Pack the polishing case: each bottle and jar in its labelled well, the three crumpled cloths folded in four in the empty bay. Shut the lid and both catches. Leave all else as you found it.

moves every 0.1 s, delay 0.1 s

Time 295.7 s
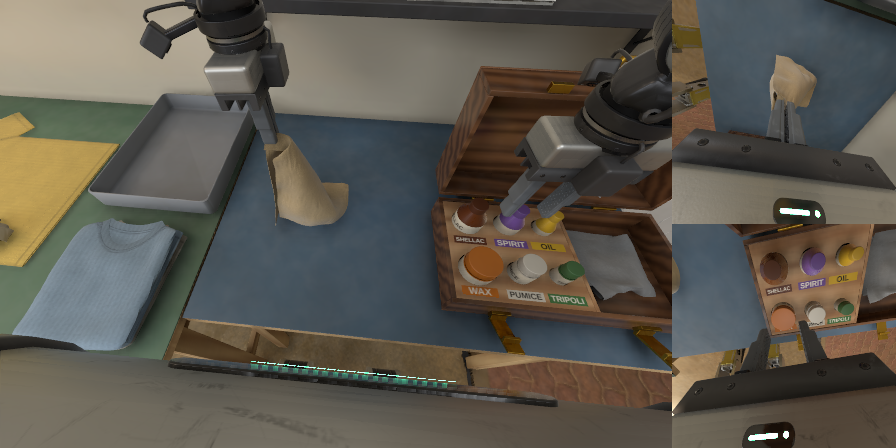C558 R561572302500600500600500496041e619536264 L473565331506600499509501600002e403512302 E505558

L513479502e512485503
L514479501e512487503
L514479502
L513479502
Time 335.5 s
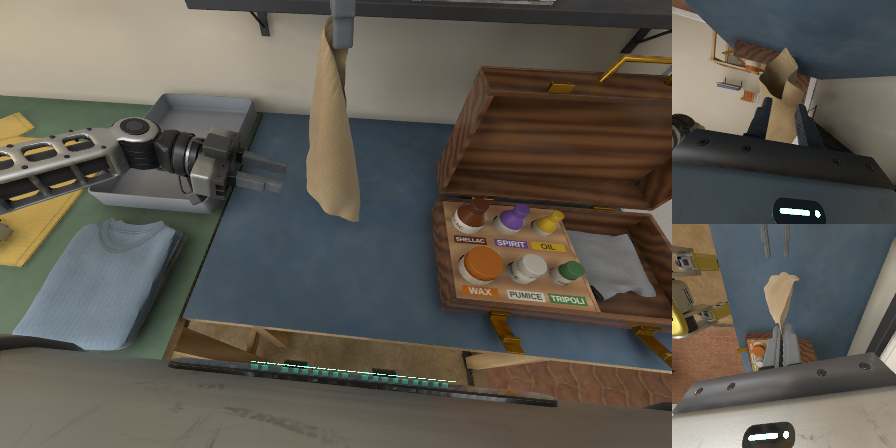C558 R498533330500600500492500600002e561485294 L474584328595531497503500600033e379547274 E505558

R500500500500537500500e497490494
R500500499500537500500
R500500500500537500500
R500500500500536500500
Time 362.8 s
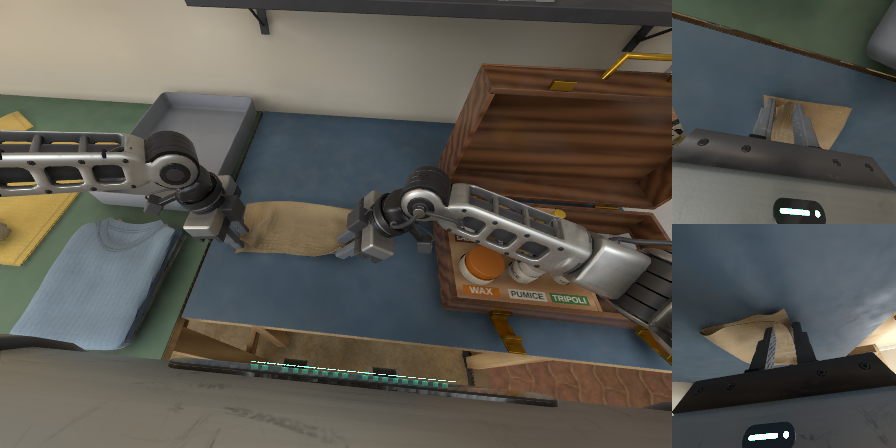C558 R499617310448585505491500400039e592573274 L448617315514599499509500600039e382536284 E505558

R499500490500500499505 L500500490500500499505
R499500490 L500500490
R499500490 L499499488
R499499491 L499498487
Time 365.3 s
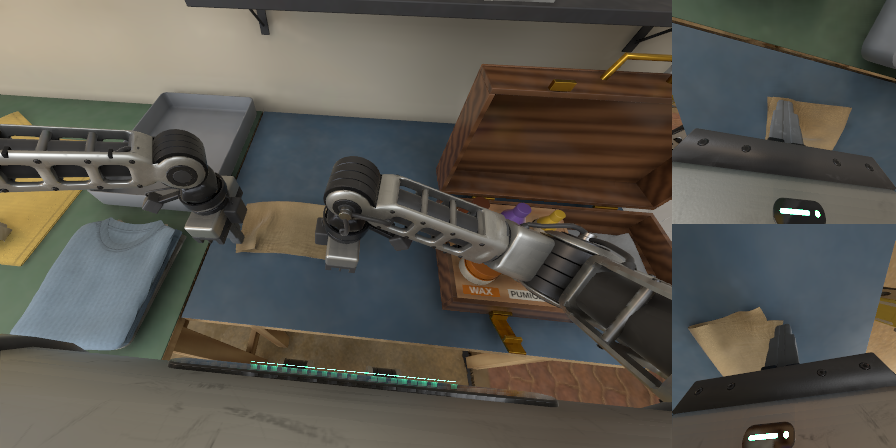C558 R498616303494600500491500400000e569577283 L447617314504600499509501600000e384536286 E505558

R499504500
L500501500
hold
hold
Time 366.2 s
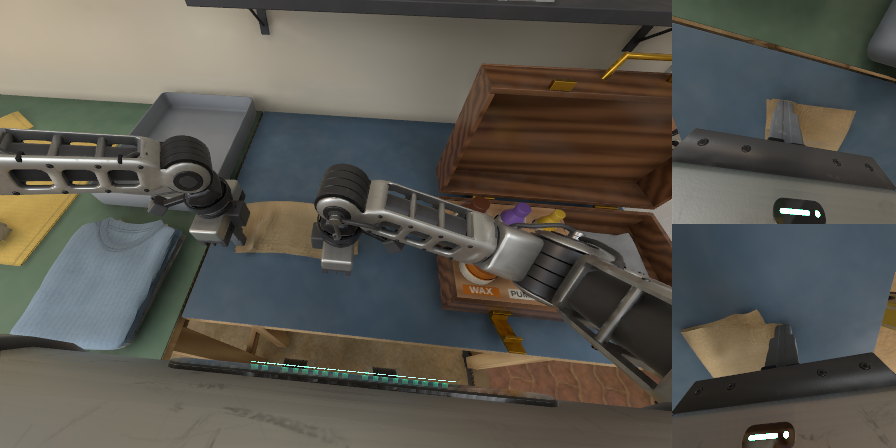C558 R498619303498600500491500400000e567577283 L447619315503600499509500600000e385537287 E505558

hold
R501503501
R502503501
R504502502
R506502504 L500501500
R507503504
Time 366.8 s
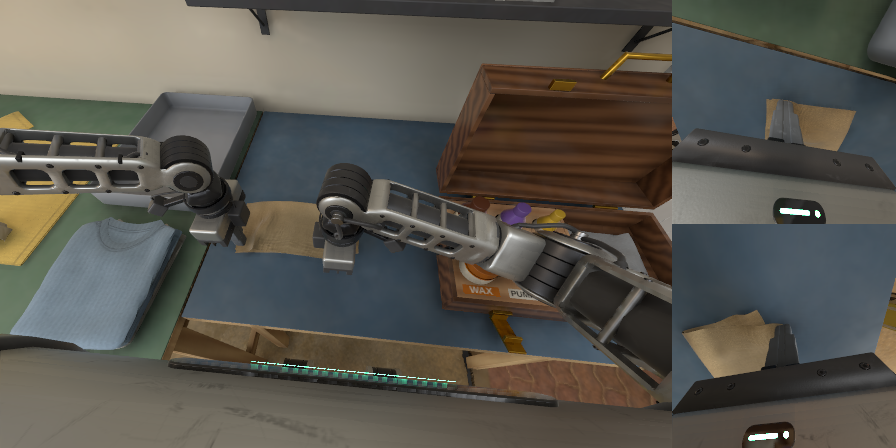C558 R499619303498600500491500400000e568577283 L447619315503600499509500600000e385537287 E505558

R507503504
R507503504 L500502500
R508503504
R508503504
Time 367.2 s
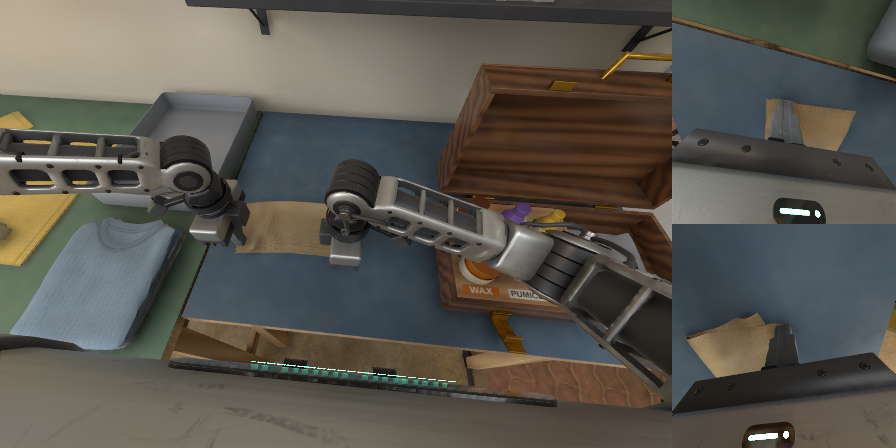C558 R501619305498600500491500400000e570577283 L447619315503600499509500600000e385537287 E505558

R507503504
R506503503
R505503503
R504503502
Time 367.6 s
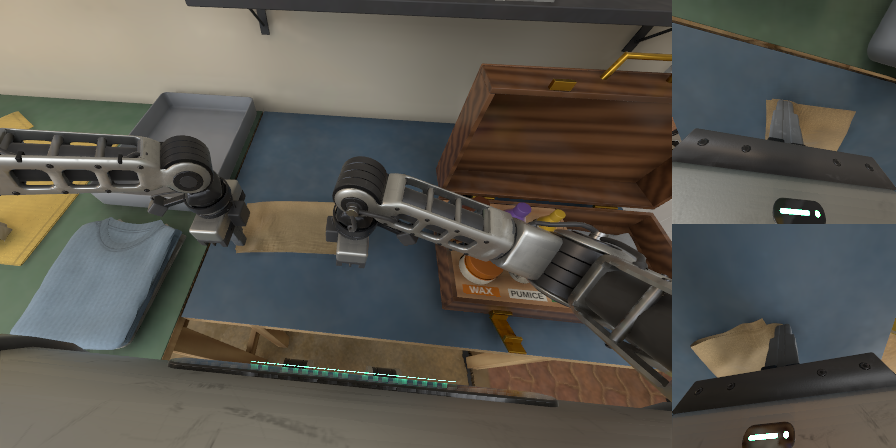C558 R503619306498600500491500400000e572576283 L447619315503600499509500600000e385537287 E505558

R503503502
hold
hold
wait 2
R501500500500499500500 L499498500
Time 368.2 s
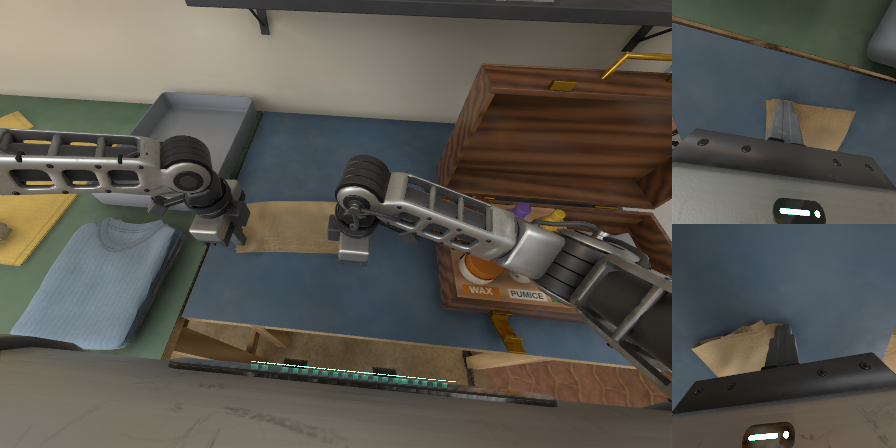C558 R504619307498600500491500400000e573576283 L447619315503600499509500600000e385537287 E505558

R501495500500498500500 L499493499500500499500
R500488501500495499500 L497485499500500498500
R497483502500492499510 L495480498500500497510
R494483504500488500508 L493480497500500496507
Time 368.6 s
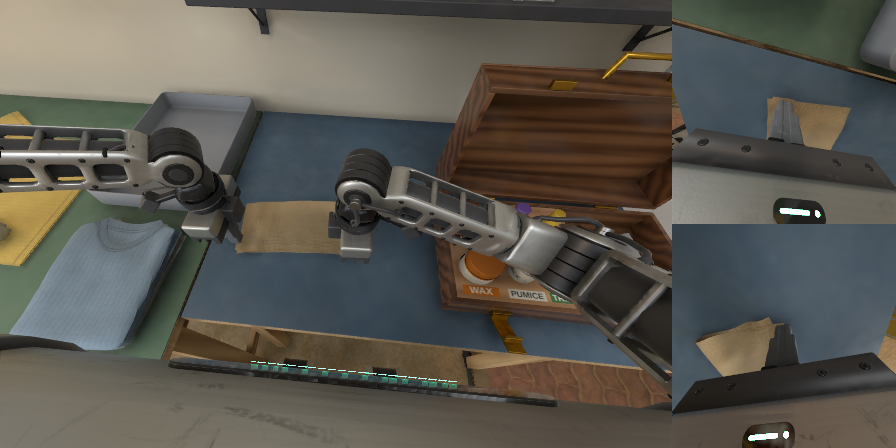C558 R504616307499600500496500400000e573575284 L446614314505600499510500600000e383535285 E505558

R492487506499486500512 L491482497500500496509
R490490507500484500500 L489483497499500497500
R489491507500483500506 L488484497499500497500
R489492507500482499500 L488484496500500497500
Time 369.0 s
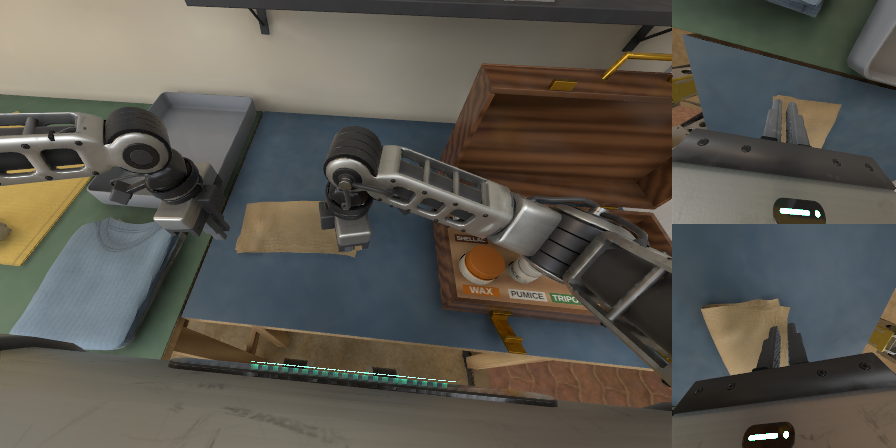C558 R500610309499600500519500402018e569571288 L442606313511599499510500600008e378532278 E505558

R489492508500482499507 L488484496500500497506
R489492507500482500500 L488484496499500497500
R489492507500482500506 L488485496499499497503
R489492507500482500500e492484511 L488485496500500497500
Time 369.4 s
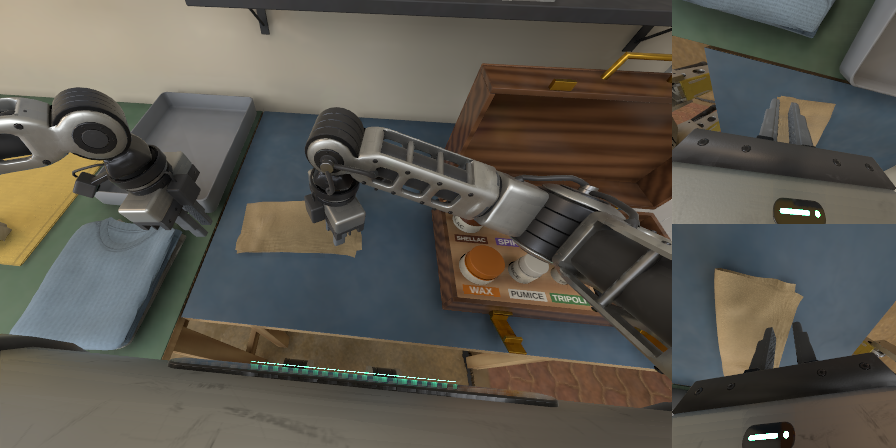C558 R496606313500600499545499411031e564566293 L437599311515599498509500600017e373529269 E505558

R489492508501483500505e493479513 L488484497500500497504
R489494508501483500500e492483510 L488485497499500497500
R490497507500482500505 L488486496499500497504
R490500506500482500500 L488487496500500496500
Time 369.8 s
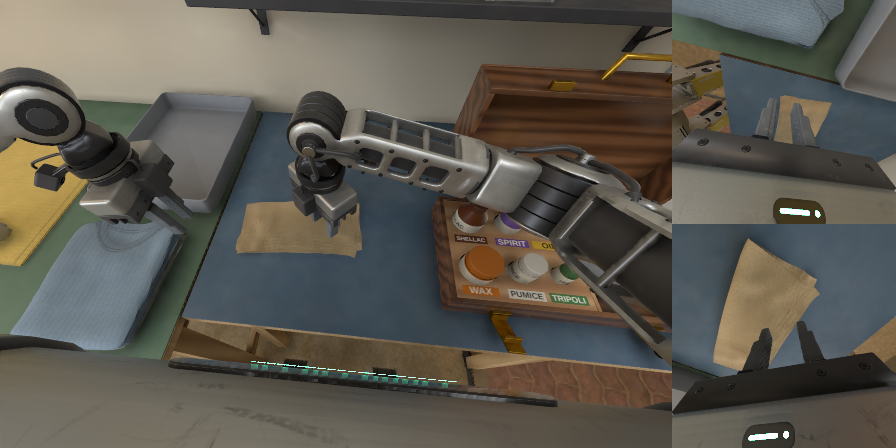C558 R491604316500600500567500426041e561559298 L431592309520598498509500600025e370527261 E505558

R490503506500483500505 L488488496500500496503
R491506507500483500500 L488489497499500497500
R490506507500482500505 L488489497499500497504
R490506507500482500500 L488489496500500497500
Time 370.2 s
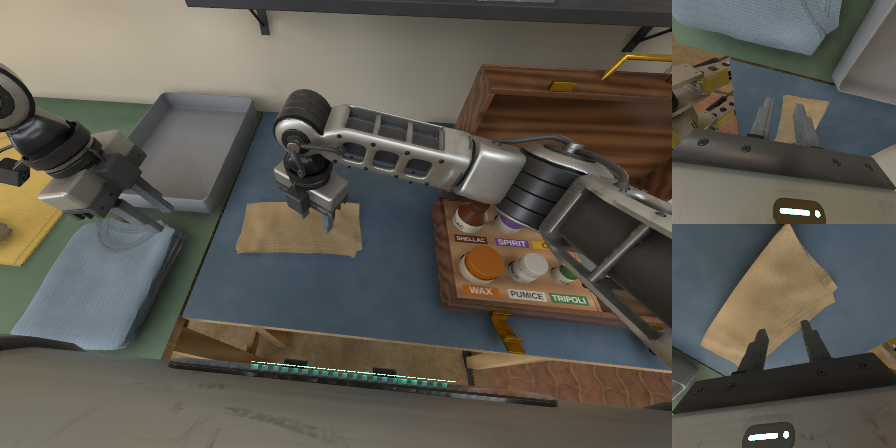C558 R487605319500600500584499446051e556556299 L426587308525597497509500600032e369526253 E505558

R490506506500482501505 L487489496500500497503
R491506506500483501500 L488489497499500497500
R491506506500483500504 L488489497499500497504
R491506507500483500500 L488489497500500497500
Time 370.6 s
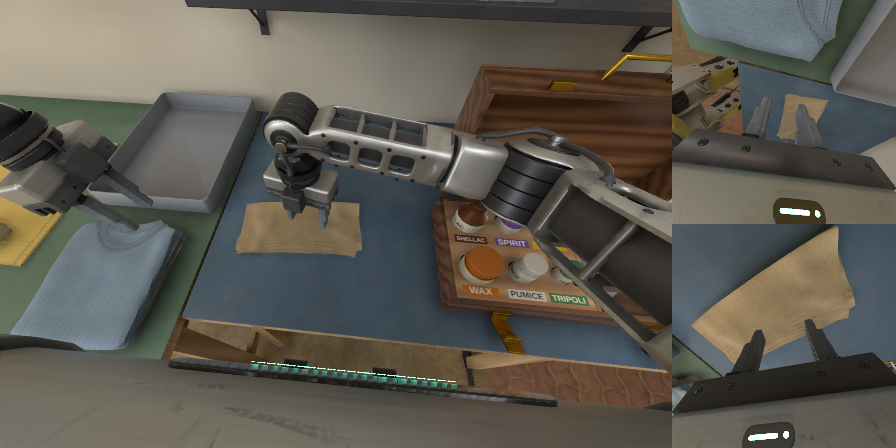C558 R482608321500600499596500471060e552555300 L421582306530595497509500600039e368526246 E505558

R491507506501483500500 L488489497500500497503
R493510505501486500500 L489490496
R494513503500490500500 L490492496500500498503
R496516502500494500500 L490493497
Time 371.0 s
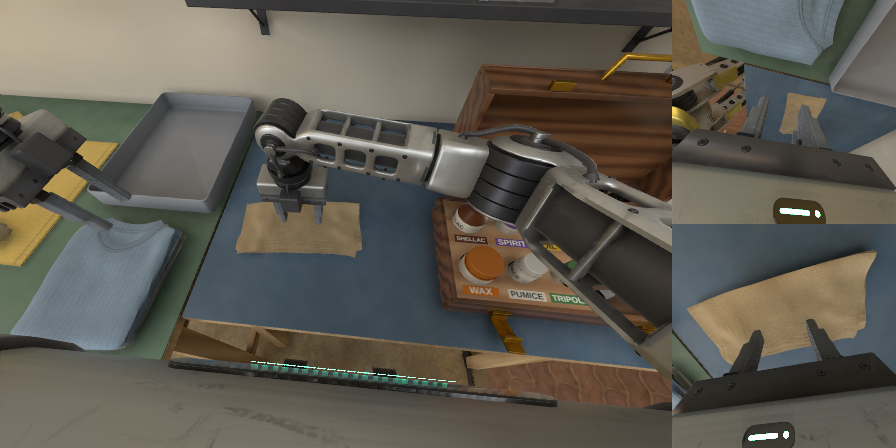C558 R479612324501600500600499494060e547554300 L416577304533594497510500600045e367525241 E505558

R498517501500497500503 L491494498
R499513501 L494496499
R500508501 L497498499
R500504500
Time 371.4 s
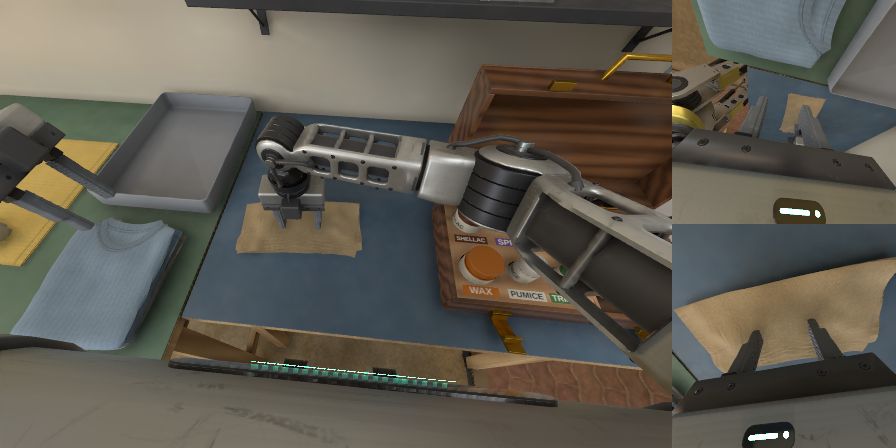C558 R478618324501600500600499498063e545556299 L412575303534594497509500600045e367525238 E505558

hold
R500500500 L500500500
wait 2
R500502500500499500500
R500504500
R500504500
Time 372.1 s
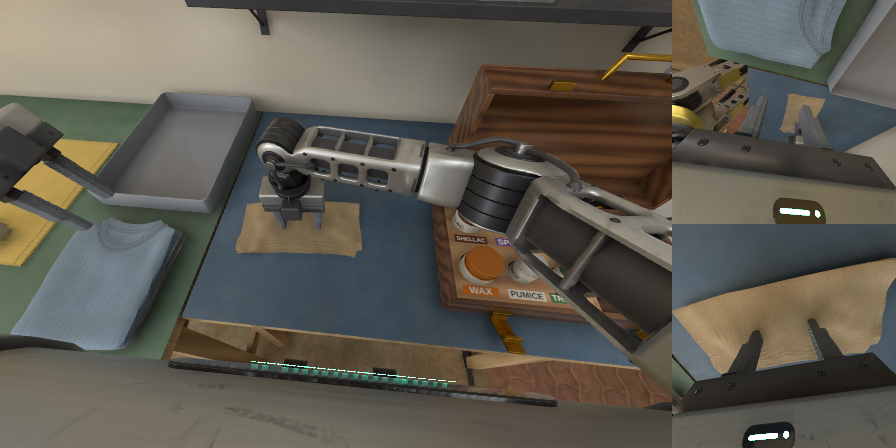C558 R478619324500600500600500499063e545557299 L412575303534594497509500600045e367525238 E505558

R500505500500500500497
hold
R501504500500501500495
hold
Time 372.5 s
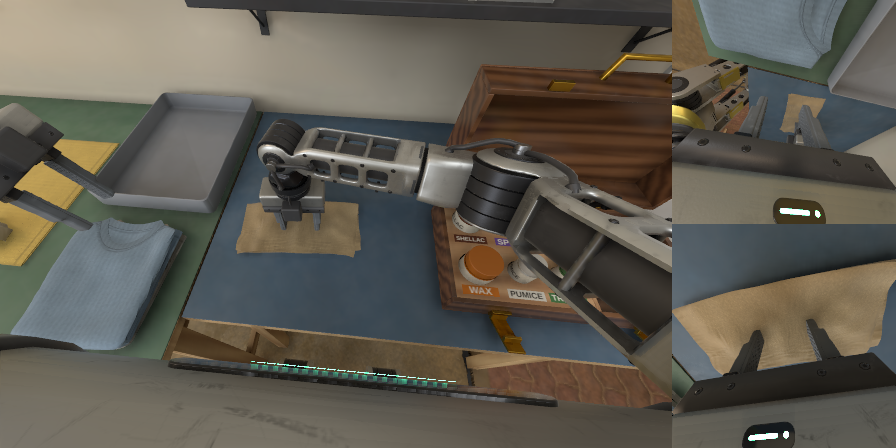C558 R477619325500600500600500499060e544557299 L412575303534594497509500600045e367525238 E505558

R501503500500500500493
hold
R500503500499500500494
hold
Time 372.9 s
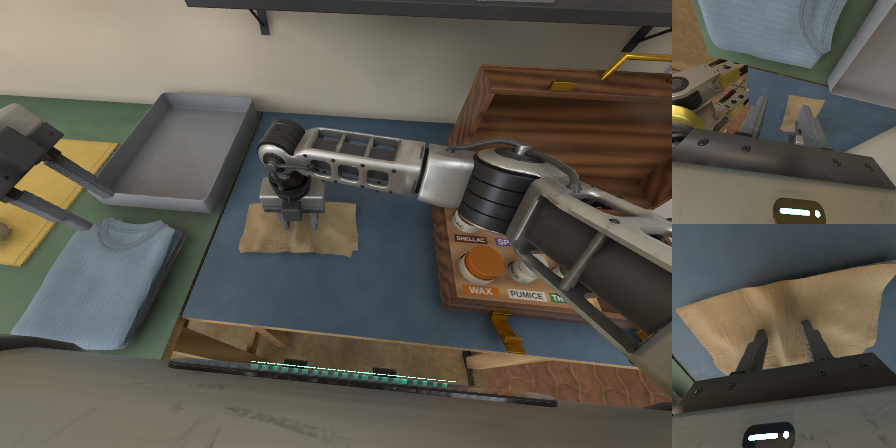C558 R478619325500600500600500499049e545557299 L412575303534594497509500600045e367525238 E505558

R501504500500500500493
hold
R501503500500500500494
hold
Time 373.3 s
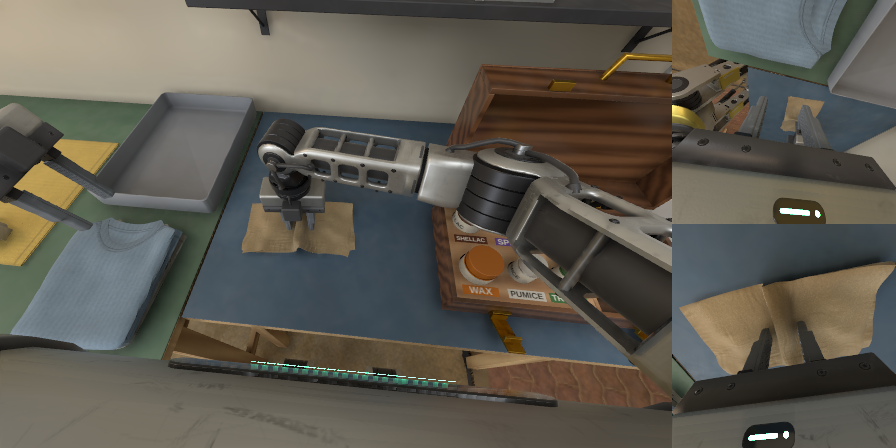C558 R478619325500600500600500499036e545557299 L412575303534594497509500600045e367525238 E505558

R501504500500501500493
hold
R501503500500500500494
hold
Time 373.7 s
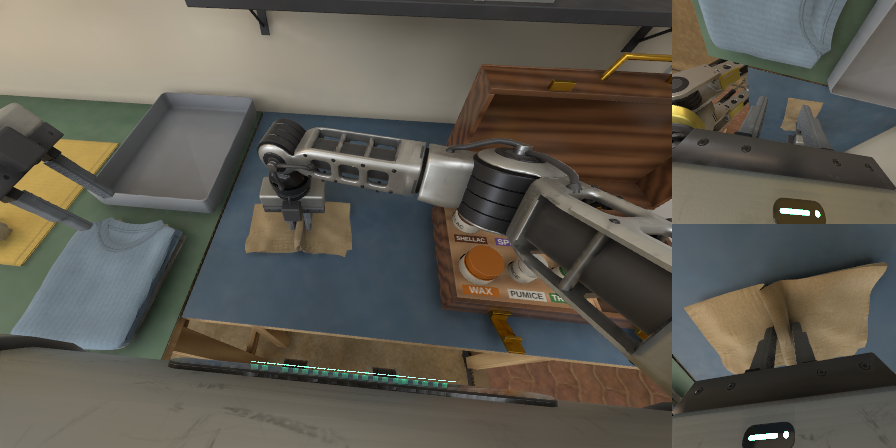C558 R478619325500600500600500498024e545557299 L412575303534594497509500600045e367525238 E505558

R500504500500500499493
hold
R501504500499500500493
R501504500499500500493
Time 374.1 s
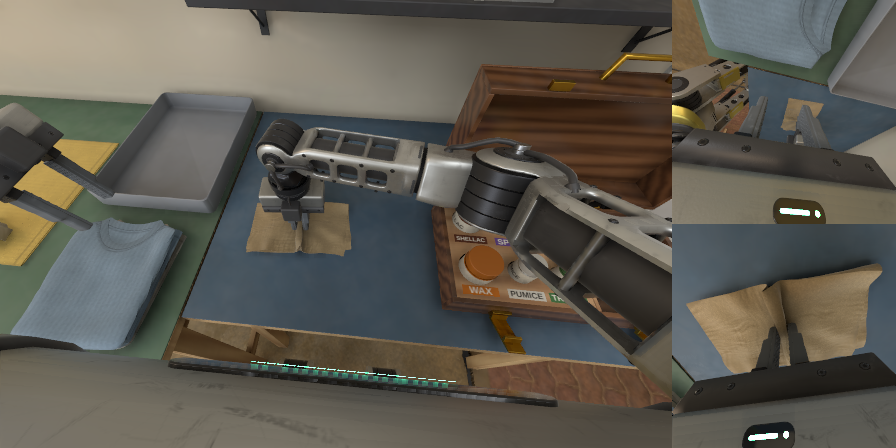C558 R477619325500600500600500499013e544557299 L412575303534594497509500600045e367525238 E505558

R502504500500501500495
R502504500500501500495
R502504500500500499495
hold
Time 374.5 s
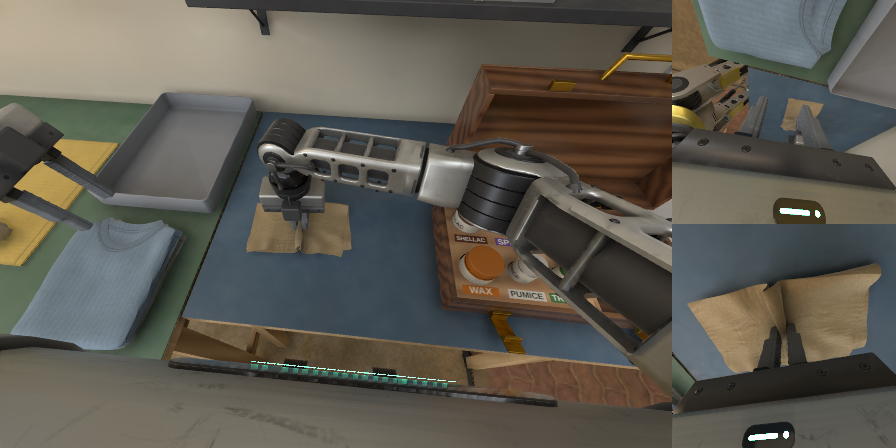C558 R477619325499600500600501498010e545557299 L412575303534594497509500600045e367525238 E505558

hold
R502501500
R502497500
R501490500
